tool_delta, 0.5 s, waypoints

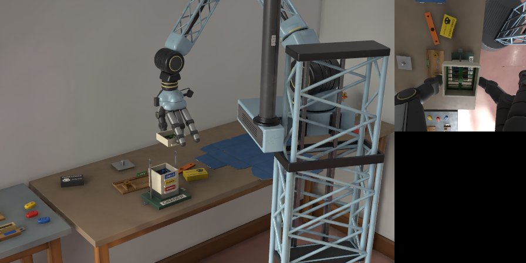R -100 824 2001, 0 100 0, 57 0 -82, 74, tips 0 -49 176, 30 124 157, 0 48 179, -30 124 157. Base. Camera 1078, 0 38 93, 100 0 0

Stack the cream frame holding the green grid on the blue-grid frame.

R463504571501499494486t500512499i500500500m500484498r500500500 B500500500
